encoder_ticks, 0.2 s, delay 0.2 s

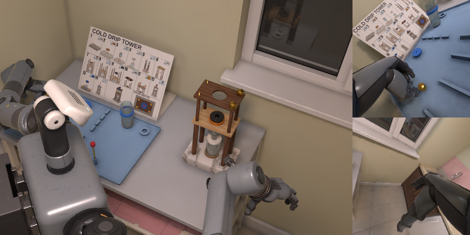R joints 80 94 -66 133 75 -69 64, 542 -224 1216, 0 0 -100, 100 0 0, 96, tips 17 -13 122, 29 106 123, 6 107 125, -18 107 121. L joints -33 52 44 52 97 -61 -70, 113 786 840, 0 0 -100, -98 -18 0, 29, tips 17 -24 123, 26 -69 125, 6 -70 124, -13 -40 67. Torso joints 747. Base. Camera -14 -780 2315, 30 62 -72, 91 -40 3
2956,3119,1296,3556,2898,1267,2774,96,17,-13,122,29,106,123,6,107,125,-18,107,121,1678,2640,2551,2637,3154,1353,1247,29,17,-24,123,26,-69,125,6,-70,124,-13,-40,67,747,0,0,2048

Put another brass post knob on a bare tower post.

2956,3118,1296,3556,2897,1267,2775,96,17,-13,122,29,106,124,6,107,125,-18,107,121,1676,2628,2549,2643,3152,1359,1243,30,17,-23,123,25,-70,125,6,-70,124,-13,-40,67,747,0,0,2048
